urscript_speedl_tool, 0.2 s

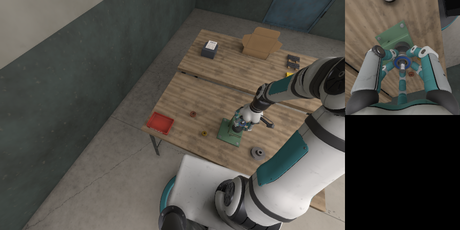R 382 707 356, 0 100 -1, -96 0 27, 40, tips 0 -27 146, 26 -9 146, 16 23 146, -16 23 147, -27 -8 146. Camera 924, 0 87 50, 100 0 0

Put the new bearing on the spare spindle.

speedl(in_tool([0.002, 0.000, 0.083, -0.01, -0.01, 0.00]), a=5)
rq_move(215)
set_thumb([0.000, 0.000, 0.000])
set_index([0.000, 0.000, 0.000])
set_middle([0.000, 0.000, 0.000])
set_ring([0.000, 0.000, 0.000])
set_little([0.000, 0.000, 0.000])
